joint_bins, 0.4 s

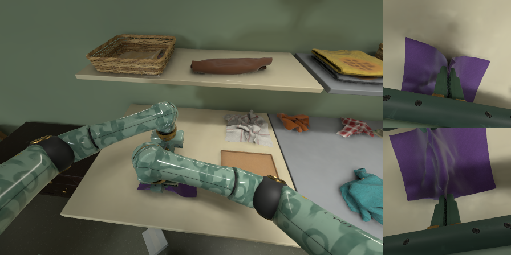R joints 52 -10 -77 90 82 -130 131, 348 125 896, 17 2 -98, 2 -100 -2, 3. L joints 63 28 -71 93 99 -114 -82, 475 129 895, 1 0 -100, 1 -100 0, 3. Torso joints 368. Base. Head 6 46. Camera 136 8 1406, 69 7 -72, 10 -99 0

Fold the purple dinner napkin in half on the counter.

150 121 131 140 164 111 162 11 152 136 120 147 162 103 152 13 128 128 128 128 128 128
